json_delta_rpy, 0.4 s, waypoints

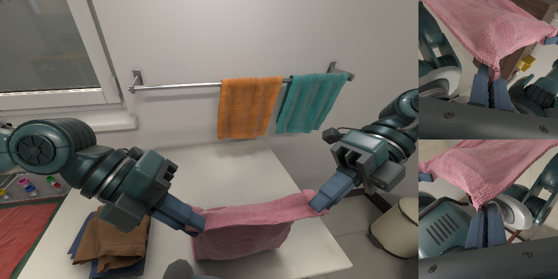R 239 -218 1087, -29 74 -61, -1 -64 -77, 3. L 239 -9 1086, -29 -74 -61, 3 -65 76, 4. Base. Camera 115 -13 1339, 79 -12 -60, -15 -99 0

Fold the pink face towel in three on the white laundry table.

{"right": {"position": {"x": -7.2, "y": -0.9, "z": -8.0}, "rotation": {"roll": -0.1, "pitch": 0.1, "yaw": 0.0}, "grip": 0.00}, "left": {"position": {"x": -7.1, "y": 0.1, "z": -8.0}, "rotation": {"roll": 0.1, "pitch": 0.1, "yaw": 0.0}, "grip": 0.05}, "base": {"forward": -0.2, "left": 0.0, "turn_left": 0.0}}
